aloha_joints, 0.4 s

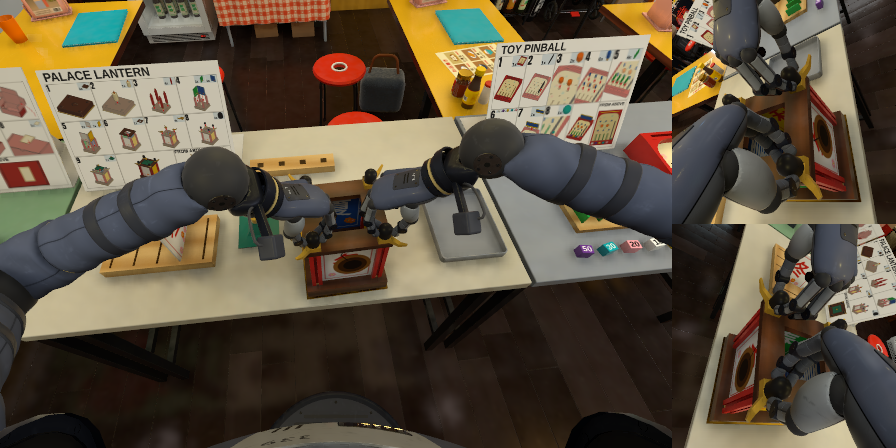R joints 64 50 -75 118 81 -57 -13, 432 -89 216, 0 -1 -100, 23 97 -1, 17, tips 16 31 124, 24 63 125, 6 62 125, -9 41 57, -21 40 52. L joints 48 39 -60 126 55 -72 15, 414 41 216, 0 0 -100, -51 86 0, 17, tips 13 -30 124, 23 -63 125, 6 -62 125, -10 -41 57, -21 -40 52. Torso joints 794. Base. Head 0 56. Camera 121 0 693, 56 0 -83, 0 -100 0
[0.845, 0.682, -1.054, 2.199, 0.959, -1.261, 0.266, 0.18, 0.013, -0.030, 0.124, 0.023, -0.063, 0.125, 0.006, -0.062, 0.125, -0.010, -0.041, 0.057, -0.021, -0.040, 0.052, 1.125, 0.877, -1.311, 2.066, 1.413, -1.000, -0.230, 0.17, 0.016, 0.031, 0.124, 0.024, 0.063, 0.125, 0.006, 0.062, 0.125, -0.009, 0.041, 0.057, -0.021, 0.040, 0.052, 0.794, 0.000, 0.000, 0.000, -0.002, 0.978]

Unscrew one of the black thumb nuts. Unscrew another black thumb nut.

[0.781, 0.476, -1.113, 2.303, 0.401, -1.777, 1.091, 0.02, 0.018, -0.046, 0.119, 0.022, -0.054, 0.123, 0.006, -0.055, 0.122, -0.010, -0.042, 0.056, -0.021, -0.042, 0.050, 1.180, 0.689, -1.299, 1.749, 1.866, -1.370, -1.172, 0.02, 0.016, 0.046, 0.119, 0.023, 0.055, 0.123, 0.006, 0.055, 0.122, -0.010, 0.043, 0.056, -0.021, 0.041, 0.051, 0.793, 0.000, 0.000, 0.000, -0.002, 0.978]
